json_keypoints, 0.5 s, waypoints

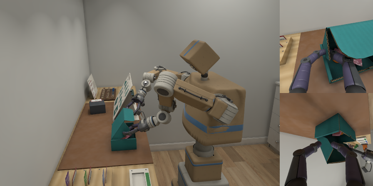R 446 -175 123, 55 57 -61, -71 71 2, 26, tips 0 -22 146, 0 21 147. L 483 69 115, 88 -23 -41, -25 -97 0, 0, tips 0 6 145, 0 -6 144. Base. Camera 487 1186 693, -8 -95 -30, -100 9 -3
{"right": {"points": [379.1, -243.6, 195.9, 461.9, -191.3, 122.8, 429.4, -158.9, 123.6], "thumb": [0.0, -21.8, 146.1], "index": [0.0, 20.7, 146.8]}, "left": {"points": [377.4, 96.2, 164.4, 480.6, 59.1, 114.6, 485.6, 78.4, 114.6], "thumb": [0.0, 6.4, 144.8], "index": [0.0, -6.5, 144.1]}, "base": [0.0, 0.0, 0.000]}

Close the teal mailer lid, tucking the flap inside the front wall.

{"right": {"points": [428.5, -211.8, 290.9, 495.7, -150.5, 206.3, 445.2, -112.6, 218.1], "thumb": [0.0, -31.0, 146.0], "index": [0.0, 30.3, 146.7]}, "left": {"points": [377.1, 96.0, 162.9, 479.9, 59.0, 112.2, 484.9, 78.4, 112.2], "thumb": [0.0, -18.5, 128.8], "index": [0.0, 26.6, 123.1]}, "base": [0.0, 0.1, 0.000]}
